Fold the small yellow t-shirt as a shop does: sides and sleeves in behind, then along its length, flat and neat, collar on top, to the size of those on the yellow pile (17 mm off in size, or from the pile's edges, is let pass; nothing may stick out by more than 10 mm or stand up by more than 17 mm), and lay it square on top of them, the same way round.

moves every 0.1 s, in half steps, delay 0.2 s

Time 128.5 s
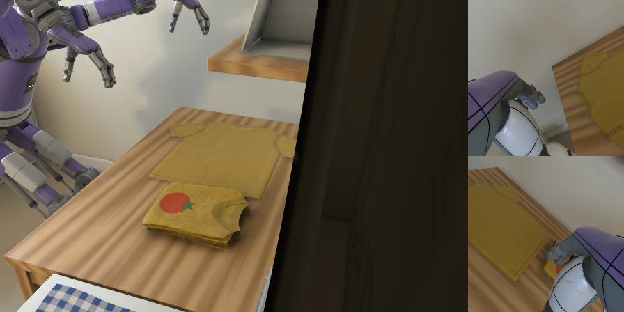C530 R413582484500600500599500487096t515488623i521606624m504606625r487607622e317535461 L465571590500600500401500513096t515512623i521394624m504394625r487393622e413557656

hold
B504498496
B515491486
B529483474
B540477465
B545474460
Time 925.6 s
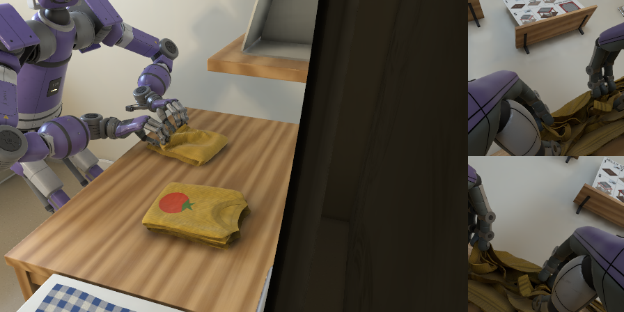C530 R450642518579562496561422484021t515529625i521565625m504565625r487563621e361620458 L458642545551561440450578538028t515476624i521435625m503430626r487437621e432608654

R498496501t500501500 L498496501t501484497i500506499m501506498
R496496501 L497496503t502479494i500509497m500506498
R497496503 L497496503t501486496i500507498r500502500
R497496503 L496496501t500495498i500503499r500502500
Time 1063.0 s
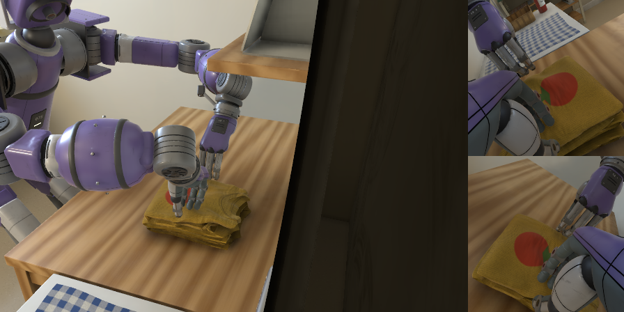C530 R479626411489599503527500596018t515531624i521563626m504563626r487564621e409581388 L489628451489599503523500597018t515470624i521436625m504436626r487436622e474582540

R502504499 L502520499
R502506499 L500516500
R502506499 L501510502
R500506500 L502506506
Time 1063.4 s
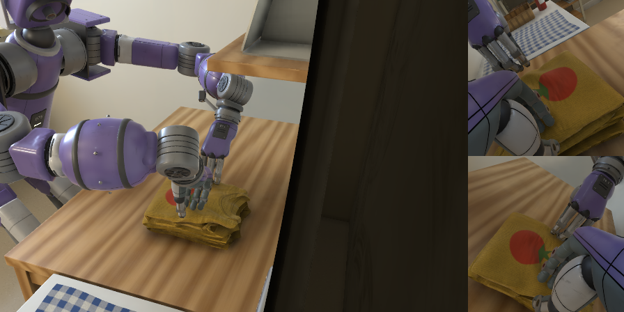C530 R480626411489599503528500596018t515531624i521563626m504563626r487564621e410581389 L490632451489599503523500597018t515470624i521436625m504436626r487436622e474584539

R500506500e497494499 L502504508
R500506500 L502504508
R500508500 L502504508
R500516500 L502504506
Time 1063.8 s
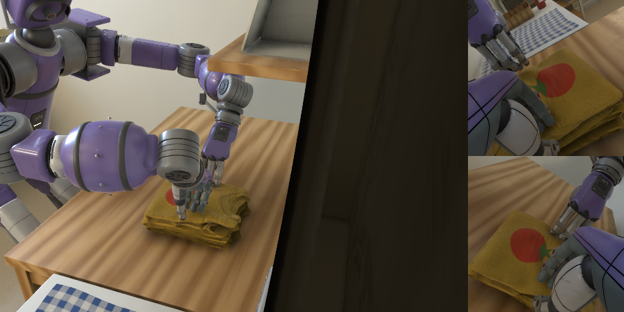C530 R480627411489599503528500596018t515531624i521563626m504563626r487564621e410580389 L490633452489599503523500597018t515470624i521436625m504436626r487436622e473584541

R500520500 L501506504
R500522500 L501508502
R500522500 L501506502
R500520500 L501506502i500501500m500500499
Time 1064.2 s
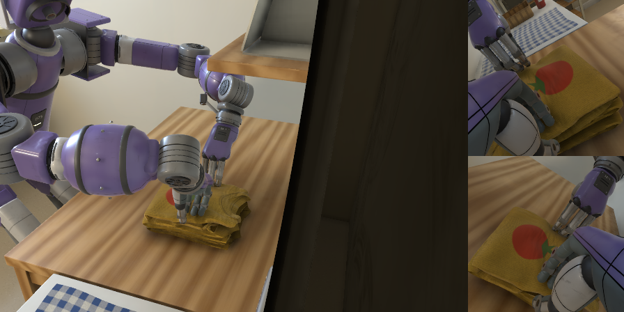C530 R480631411489599503528500596018t515531624i521563626m504563626r487564621e410582389 L491634453489599503523500597018t515470624i521436625m504436626r487436622e473585541

R500516500
R500512500
hold
Rm500501499
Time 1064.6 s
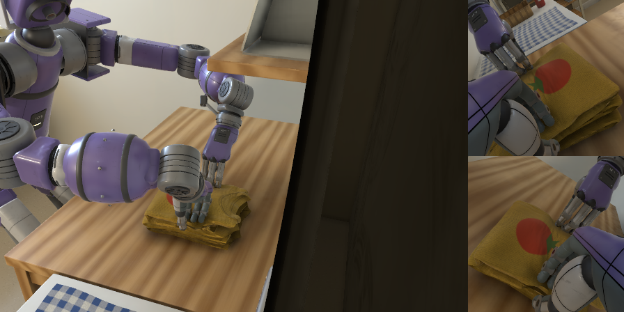C530 R480635411489599503528500596018t515531624i521563626m504563626r487564621e410584390 L491635453489599503523500597018t515470624i521437625m504436625r487436622e473585541

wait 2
Rm501500500
hold
Lm500501501r501500499
hold
R502498499m500500501 L500500500
R502492499 L500494500
R503486501 L502486499i499500500r499500501
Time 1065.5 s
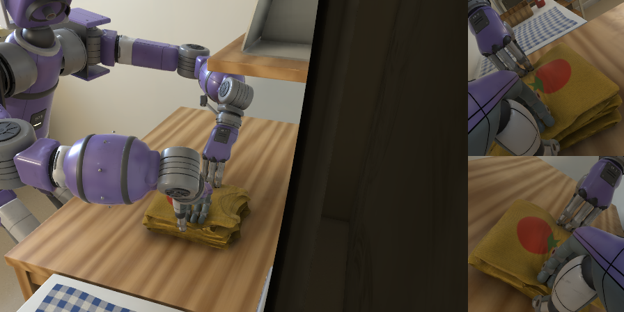C530 R480635411489599503528500596018t515531624i521563626m505564625r487564621e410584390 L491635454489599503523500597018t515470624i521437625m504437626r488436621e473585541

R502476499m499500500 L502480499
R504472499 L501476497
R504474499 L503478497i501500500m500499499
R506480500500502500500 L507482496i501500500
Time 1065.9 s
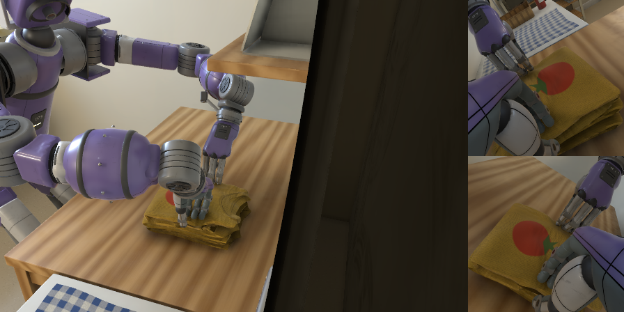C530 R481630411489599503528500596018t515531624i521563626m504564626r487564621e410582390 L491631453489599503523500597018t515470624i520437625m504437626r487436622e473584541

R510486499500506500500 L514486491
R516490499500510500500 L523492486e501490477
R522492497500516500500 L530494482e500490468
R527494498500522500500 L534496481
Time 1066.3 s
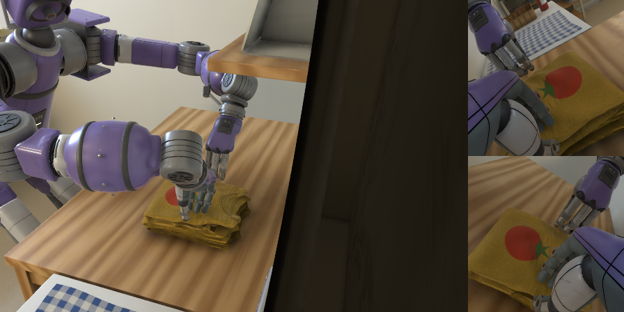C530 R483627410489599504532500595018t515531624i521563626m504564626r487564621e411581391 L494628452489599503523500597018t515470624i521437625m504436625r487436622e474582538

R527496498500522500500 L529498485
R525496498500520500500 L520500489
R521498500499516498500 L511504494
R513498500499510498500 L506510498
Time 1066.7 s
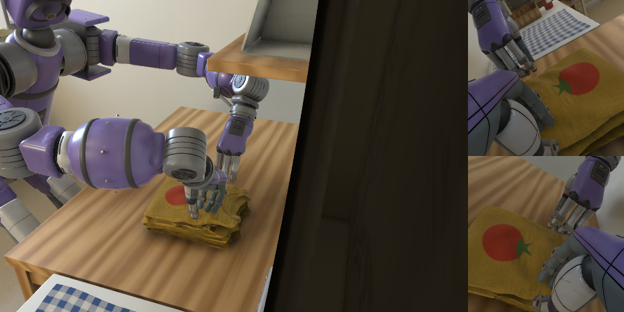C530 R489626410490599505546500589018t515531624i521563626m504564626r487564621e413580392 L500627448489599503523500597018t515470624i521437625m504436625r487436622e474581531

R506500500 L504518499
R504502499500502500500 L502520499
R502504499 L502518499
R500504500 L501514502
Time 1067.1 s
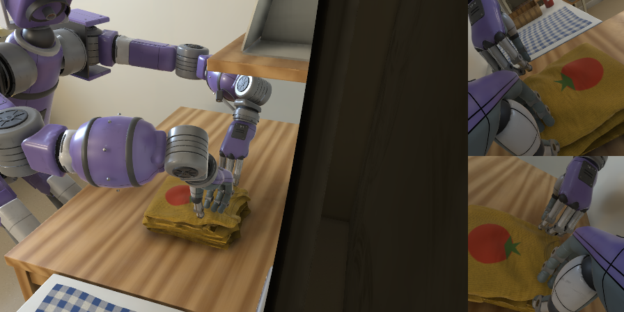C530 R491626410491599506551500586018t515531624i521563626m504564626r487564621e414580393 L501630448489599503523500597018t515470624i521437625m504436625r487436622e473583530

R500506500 L501510502
R500506500 L502506506
R500506500 L502504508
R500508500 L502504508
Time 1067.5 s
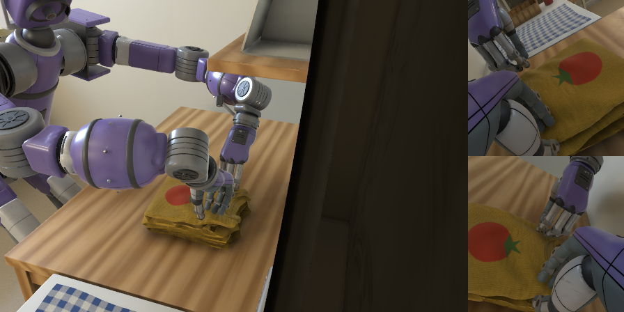C530 R491627410491599506551500586018t515531624i521563626m504564626r487564621e414580393 L501633449489599503523500597018t515470624i521437625m504436625r487436622e473584530

R500512500 L500504506
R500516500 L500504506
R502520499 L501506504
R502522499e503502503 L501508502
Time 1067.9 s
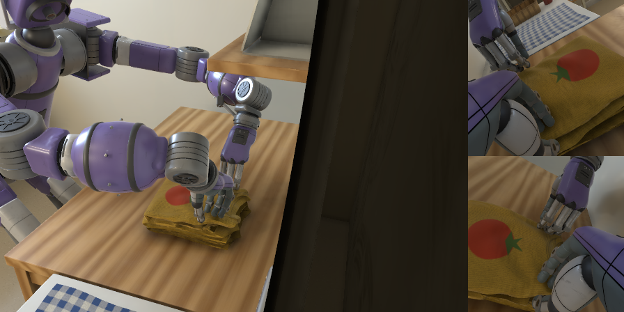C530 R491629410491599506551500586018t515531624i521563626m504564626r487564621e414582393 L502634450489599503523500597018t515470624i521437625m504436625r487436622e473585531

R500524500 L501508502
R500520500 L501506502
R500516500
R500512500
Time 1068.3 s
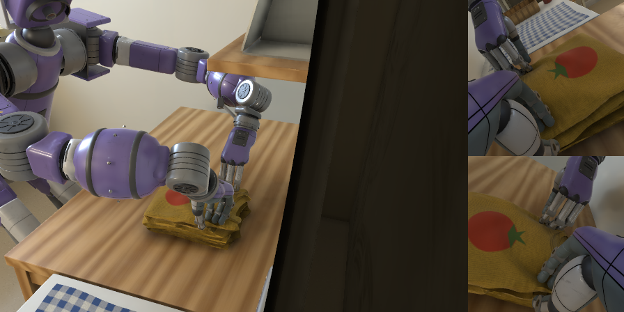C530 R491634410491599506551500586018t515531624i521563626m504564626r487564621e414583394 L502635451489599503523500597018t515470624i521437625m504436625r487436622e473585532

hold
R500502500 L502500499
R500494500m501500500 L502494499m500501501
R502484499 L502488499
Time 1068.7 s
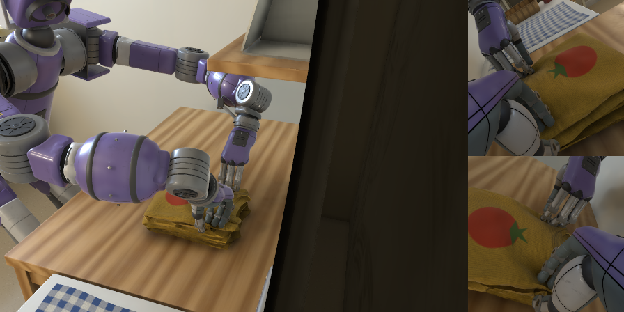C530 R491635410491599506551500586018t515531624i521563626m504563625r487564621e414584394 L502635451489599503523500597018t515470624i521437625m504436625r487436622e473585531

R504476499 L504480499
R504472499 L503476497
R504472499 L501476497m500500499
R501476497m499500500 L502476499
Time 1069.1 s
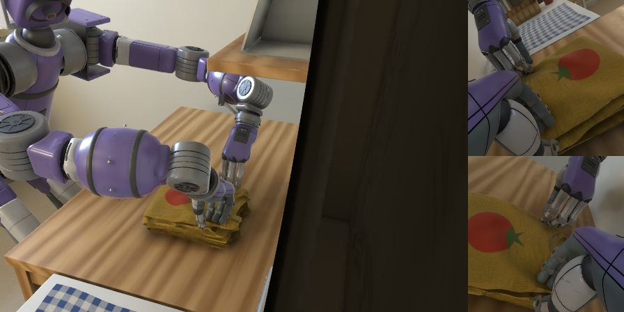C530 R492631410491599506551500586018t515531624i521563626m505563625r487564621e415582394 L503631450489599503523500597018t515470624i521437625m504437626r487436622e473584531

R499480498 L501478502500498500500e501484508
R495482497500504500500 L497480503500494500500e501486516
R492482496500506500500 L494482506500492500500e501490523
R490482495500506500500 L494482508500490500500e502490525
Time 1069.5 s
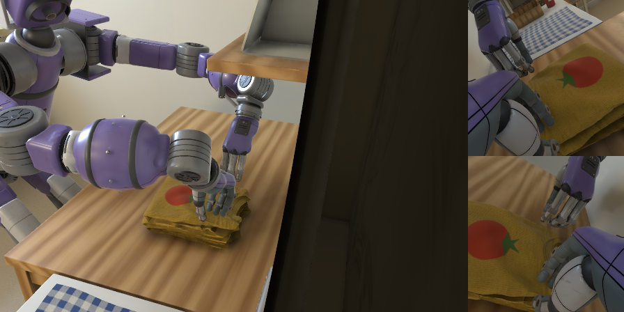C530 R491626409491599506552500586018t515531624i521563626m504563625r487564621e414580393 L502626450489599502521500598018t515470624i521437625m504437625r487436622e474581532

R489484493500506500500 L493482511500490500500e502486527
R489488493500508500500 L493484511500490500500e500490527
R489488493500508500500 L493486511500490500500
R492490494500506500500 L494490508498490501500
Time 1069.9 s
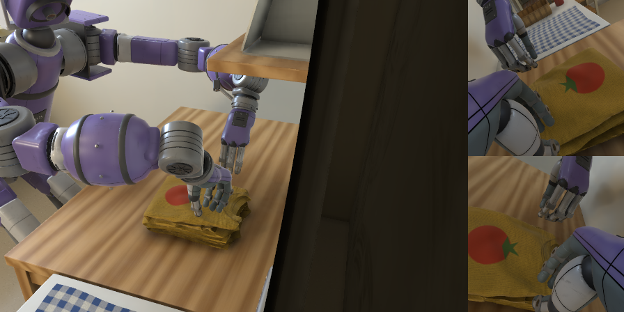C530 R489623408491599506556500583018t515531624i521563626m504563625r487564621e410578389 L501623453490599502514500599018t515470624i521437625m504437625r487436622e474578538

R494494496 L496492508
R497498499501502502500 L497496505500496500500
R499498498
L500500500
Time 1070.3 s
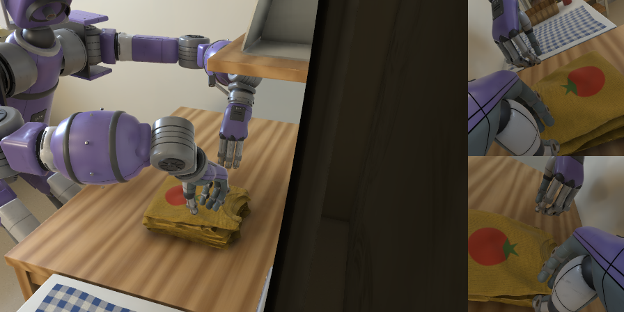C530 R488621407491599506559500581018t515531624i521563626m504563625r487564621e408578387 L500621454490599500508500600018t515470624i521437625m504437625r487436622e474578542

hold
hold
R499502504499498498500 L498502494500502500500
R501504508499494498500 L496504487500504500500
R500508513500492500500 L493508477500506500500
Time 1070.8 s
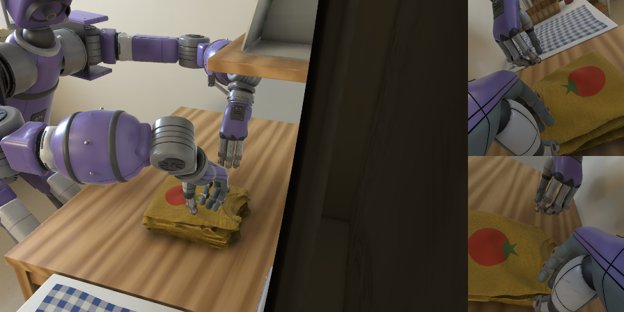C530 R488621407491599506558500581018t515531624i521563626m504563625r487564621e408578387 L500621454490599501508500600018t515470624i521437625m504437625r487436622e474578541

R502512518501488502500 L489510472500508500500
R503514522500486500500 L487512466500512500500
R502514525500486500500 L486514463500512500500
R501516523500486500500 L486518464500510500500
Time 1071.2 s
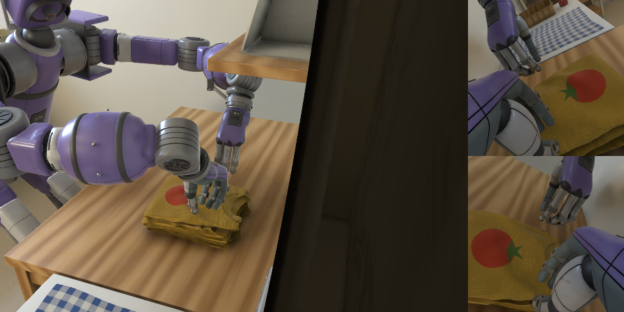C530 R488623411491599505552500586018t515531624i521563626m504563625r487564621e410579389 L498623448489599501515500599018t515470624i521437625m504437625r487436622e474579535

R502518520500486500500 L490518468500510500500
R501518516500490500500 L492518475500508500500
R500518513500494500500 L495518483500504500500
R499520504500496500500e506502504 L498520492500502500500
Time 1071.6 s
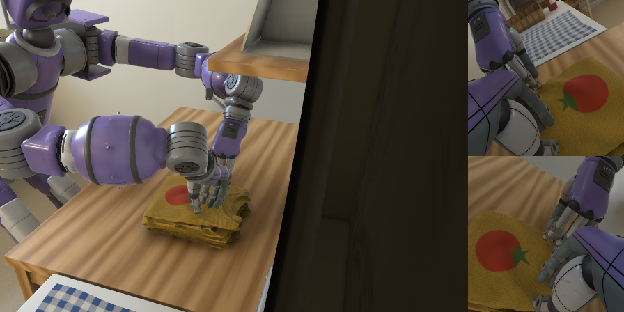C530 R488627415490599504543500590018t515531624i521563626m504563625r487564621e413581392 L495627441489599502522500598018t515470624i521437625m504437625r487436622e473581527

R501524502 L499522498
R503524501 L500524500
R500528500 L500528500m500499501
R500522500m501501500 L500522500e500504500
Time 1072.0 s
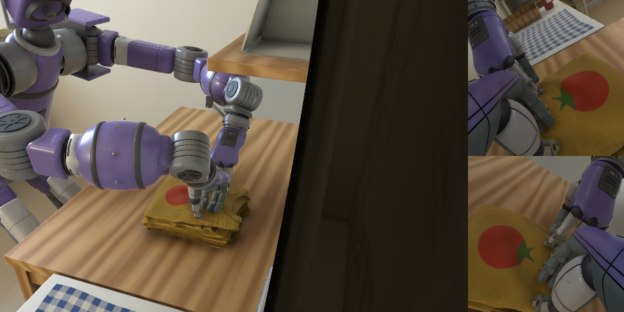C530 R488632416490599504542500591018t515531624i521563626m504563625r487564621e414582393 L495632440489599502523500597017t515470624i521437625m504438625r487436622e473584526

R500516500 L500516500
Lm500498500
R500502500 L500504500
R500492500 L500494500
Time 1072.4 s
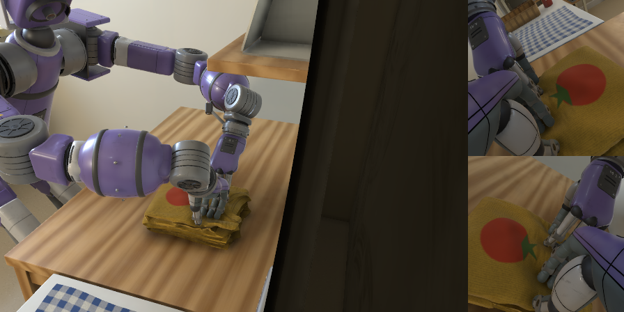C530 R488635416490599505542500591018t515531624i521563626m504563625r487564621e414584393 L495635440489599502523501597017t515469624i521437625m504438625r487436622e473585526

R500480500m500502501 L500482500
R500472500 L500472500m499498501
R499472504 L501472502
R502480512 L503480510
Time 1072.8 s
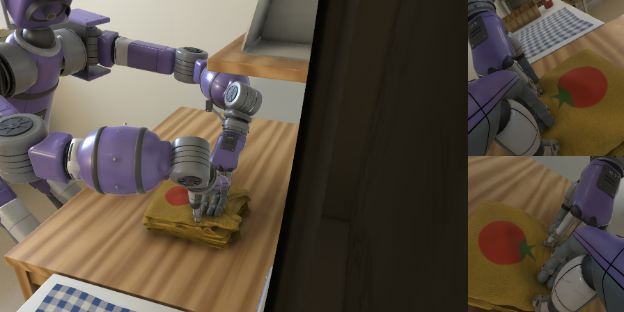C530 R488631416490599504542500591018t515531624i521563626m504563625r487564621e413583393 L495631440489599502523501597018t515469624i521437625m504437625r487436622e473583526

R505490522 L504490520
R507494527 L505494523
R507498527 L507498523m500498500
R503506516m500502500 L504506513
